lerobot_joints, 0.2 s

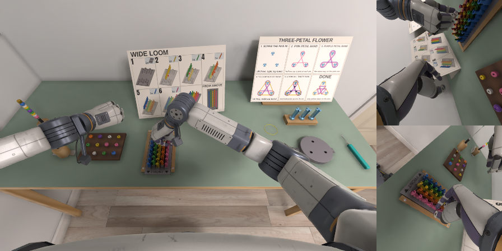R joints 47 8 -63 87 54 -78 -28, 476 83 47, 7 -20 -98, 0 98 -20, 0, tips 15 33 124, 17 51 122, 6 44 74, -10 40 66, -21 39 59. L joints 43 74 -67 121 18 -26 -7, 546 283 143, 75 26 -61, -34 94 0, 5, tips 15 -33 124, 15 -61 125, 7 -44 75, -10 -40 65, -21 -39 60. Torso joints 709. Base. Head 0 53. Camera 122 0 633, 61 0 -80, 0 -100 0
{"right_j1.pos": 47.1, "right_j2.pos": 8.4, "right_j3.pos": -63.3, "right_j4.pos": 87.3, "right_j5.pos": 53.8, "right_j6.pos": -77.6, "right_j7.pos": -28.2, "right_grip.pos": 0, "right_thumb_x.pos": 14.7, "right_thumb_y.pos": 33.1, "right_thumb_z.pos": 123.9, "right_index_x.pos": 17.2, "right_index_y.pos": 50.6, "right_index_z.pos": 121.8, "right_middle_x.pos": 6.0, "right_middle_y.pos": 43.6, "right_middle_z.pos": 74.1, "right_ring_x.pos": -9.6, "right_ring_y.pos": 40.1, "right_ring_z.pos": 65.6, "right_little_x.pos": -21.4, "right_little_y.pos": 39.3, "right_little_z.pos": 59.5, "left_j1.pos": 42.7, "left_j2.pos": 74.2, "left_j3.pos": -67.1, "left_j4.pos": 120.9, "left_j5.pos": 18.3, "left_j6.pos": -26.4, "left_j7.pos": -7.1, "left_grip.pos": 5, "left_thumb_x.pos": 14.8, "left_thumb_y.pos": -32.7, "left_thumb_z.pos": 124.2, "left_index_x.pos": 15.5, "left_index_y.pos": -61.0, "left_index_z.pos": 125.2, "left_middle_x.pos": 6.6, "left_middle_y.pos": -43.5, "left_middle_z.pos": 74.6, "left_ring_x.pos": -9.6, "left_ring_y.pos": -39.7, "left_ring_z.pos": 65.4, "left_little_x.pos": -21.0, "left_little_y.pos": -38.9, "left_little_z.pos": 59.6, "t1.pos": 709.3, "forward.pos": 0.0, "left.pos": 0.0, "turn_left.pos": 0.0, "pan.pos": 0.0, "tilt.pos": 52.8}

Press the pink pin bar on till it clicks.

{"right_j1.pos": 47.0, "right_j2.pos": 8.6, "right_j3.pos": -63.4, "right_j4.pos": 87.2, "right_j5.pos": 54.1, "right_j6.pos": -77.8, "right_j7.pos": -28.3, "right_grip.pos": 23, "right_thumb_x.pos": 14.7, "right_thumb_y.pos": 20.1, "right_thumb_z.pos": 123.9, "right_index_x.pos": 13.7, "right_index_y.pos": 86.6, "right_index_z.pos": 125.3, "right_middle_x.pos": 5.7, "right_middle_y.pos": 43.7, "right_middle_z.pos": 73.7, "right_ring_x.pos": -9.5, "right_ring_y.pos": 39.9, "right_ring_z.pos": 65.1, "right_little_x.pos": -21.2, "right_little_y.pos": 39.4, "right_little_z.pos": 59.5, "left_j1.pos": 43.0, "left_j2.pos": 74.1, "left_j3.pos": -67.2, "left_j4.pos": 120.7, "left_j5.pos": 18.8, "left_j6.pos": -26.3, "left_j7.pos": -7.4, "left_grip.pos": 18, "left_thumb_x.pos": 14.8, "left_thumb_y.pos": -19.7, "left_thumb_z.pos": 124.2, "left_index_x.pos": 14.5, "left_index_y.pos": -74.0, "left_index_z.pos": 125.2, "left_middle_x.pos": 6.6, "left_middle_y.pos": -43.5, "left_middle_z.pos": 74.6, "left_ring_x.pos": -9.7, "left_ring_y.pos": -39.9, "left_ring_z.pos": 64.9, "left_little_x.pos": -20.7, "left_little_y.pos": -38.8, "left_little_z.pos": 59.5, "t1.pos": 708.7, "forward.pos": 0.0, "left.pos": 0.1, "turn_left.pos": 0.0, "pan.pos": 0.0, "tilt.pos": 52.8}
